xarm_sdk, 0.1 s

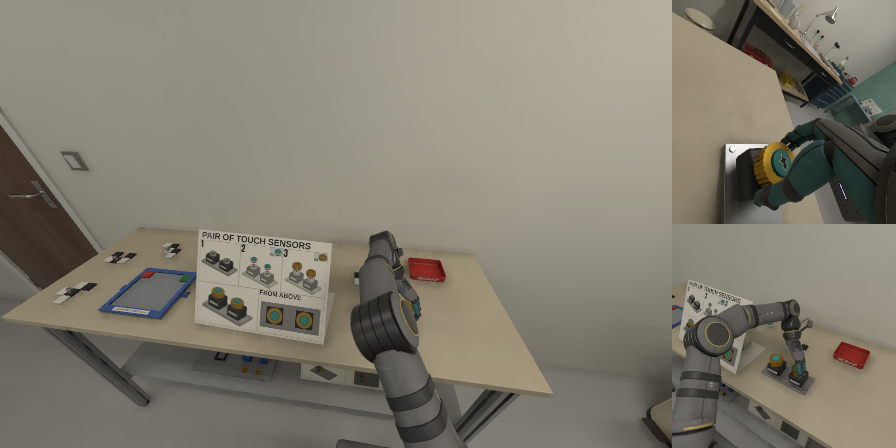R 482 22 73, 0 0 -100, -72 -70 0, 63, tips 13 1 105, 18 77 106, 4 77 106. Base. Camera 28 171 660, 83 11 -55, 13 -99 0
arm.set_servo_cartesian([481.9, 22.5, 73.0, 179.9, -0.2, -45.9])
arm.set_gripper_position(668)
arm.move_thumb(12.5, 1.2, 104.7)
arm.move_index(17.8, 77.4, 105.8)
arm.move_middle(3.9, 77.0, 105.6)
base.move(0.0, 0.0, 0.0)

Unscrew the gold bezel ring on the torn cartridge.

arm.set_servo_cartesian([482.0, 22.4, 72.9, 180.0, -0.1, -45.8])
arm.set_gripper_position(478)
arm.move_thumb(12.5, 11.5, 104.7)
arm.move_index(17.8, 68.2, 105.8)
arm.move_middle(3.9, 65.7, 105.6)
